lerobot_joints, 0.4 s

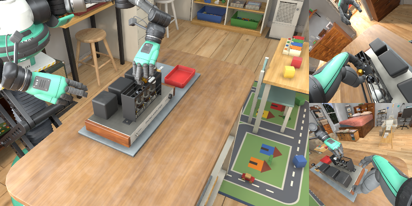R joints 62 61 -44 114 -84 55 -139, 489 -94 261, -21 68 -70, 96 30 1, 69, tips 15 5 124, 24 89 126, 6 89 125, -10 40 66, -22 39 59. L joints 102 49 -93 81 122 -69 -55, 553 169 188, -1 1 -100, -14 99 1, 19, tips 15 -27 124, 23 -58 125, 6 -65 126, -10 -40 66, -21 -39 60. Torso joints 241. Base. Camera 1110 -512 738, -48 64 -60, 81 59 0
{"right_j1.pos": 62.4, "right_j2.pos": 60.7, "right_j3.pos": -44.4, "right_j4.pos": 113.7, "right_j5.pos": -84.0, "right_j6.pos": 55.2, "right_j7.pos": -139.2, "right_grip.pos": 72, "right_thumb_x.pos": 14.9, "right_thumb_y.pos": 4.7, "right_thumb_z.pos": 124.3, "right_index_x.pos": 23.8, "right_index_y.pos": 88.6, "right_index_z.pos": 125.6, "right_middle_x.pos": 5.9, "right_middle_y.pos": 88.8, "right_middle_z.pos": 125.3, "right_ring_x.pos": -9.8, "right_ring_y.pos": 40.1, "right_ring_z.pos": 66.1, "right_little_x.pos": -21.7, "right_little_y.pos": 38.7, "right_little_z.pos": 59.1, "left_j1.pos": 102.0, "left_j2.pos": 48.9, "left_j3.pos": -92.5, "left_j4.pos": 81.2, "left_j5.pos": 121.8, "left_j6.pos": -68.8, "left_j7.pos": -54.6, "left_grip.pos": 20, "left_thumb_x.pos": 15.0, "left_thumb_y.pos": -27.5, "left_thumb_z.pos": 123.7, "left_index_x.pos": 23.3, "left_index_y.pos": -58.2, "left_index_z.pos": 125.0, "left_middle_x.pos": 6.0, "left_middle_y.pos": -64.9, "left_middle_z.pos": 125.5, "left_ring_x.pos": -10.0, "left_ring_y.pos": -39.8, "left_ring_z.pos": 66.1, "left_little_x.pos": -21.1, "left_little_y.pos": -38.7, "left_little_z.pos": 60.0, "t1.pos": 241.1, "forward.pos": 0.0, "left.pos": 0.0, "turn_left.pos": 0.0}

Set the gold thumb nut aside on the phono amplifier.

{"right_j1.pos": 62.5, "right_j2.pos": 60.7, "right_j3.pos": -44.3, "right_j4.pos": 113.8, "right_j5.pos": -84.1, "right_j6.pos": 55.3, "right_j7.pos": -139.0, "right_grip.pos": 72, "right_thumb_x.pos": 15.0, "right_thumb_y.pos": 4.5, "right_thumb_z.pos": 124.3, "right_index_x.pos": 23.8, "right_index_y.pos": 88.8, "right_index_z.pos": 125.6, "right_middle_x.pos": 6.0, "right_middle_y.pos": 88.6, "right_middle_z.pos": 125.3, "right_ring_x.pos": -10.1, "right_ring_y.pos": 40.2, "right_ring_z.pos": 66.8, "right_little_x.pos": -21.5, "right_little_y.pos": 38.6, "right_little_z.pos": 59.1, "left_j1.pos": 113.4, "left_j2.pos": 57.3, "left_j3.pos": -105.0, "left_j4.pos": 103.6, "left_j5.pos": 90.4, "left_j6.pos": -50.4, "left_j7.pos": 12.2, "left_grip.pos": 14, "left_thumb_x.pos": 15.3, "left_thumb_y.pos": -32.3, "left_thumb_z.pos": 124.0, "left_index_x.pos": 23.5, "left_index_y.pos": -56.8, "left_index_z.pos": 125.4, "left_middle_x.pos": 6.0, "left_middle_y.pos": -58.7, "left_middle_z.pos": 125.1, "left_ring_x.pos": -10.0, "left_ring_y.pos": -41.0, "left_ring_z.pos": 66.0, "left_little_x.pos": -21.2, "left_little_y.pos": -39.9, "left_little_z.pos": 59.8, "t1.pos": 240.5, "forward.pos": -0.1, "left.pos": 0.0, "turn_left.pos": 0.0}
